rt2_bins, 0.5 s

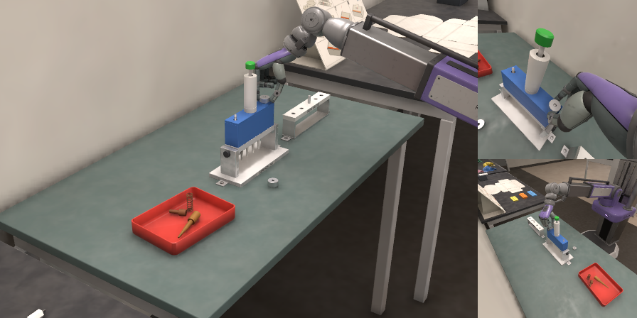R 775 165 171, -10 24 -97, 92 38 0, 9, tips 15 29 122, 15 69 123, 6 36 87, -8 31 78, -18 32 70. Base. Camera -222 1408 824, 58 -67 -47, -75 -66 0

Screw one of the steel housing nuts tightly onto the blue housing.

0 128 128 127 128 128 113 255 131 148 118 132 106 119 129 125 123 128 127 123 129 127 122 128 128 128
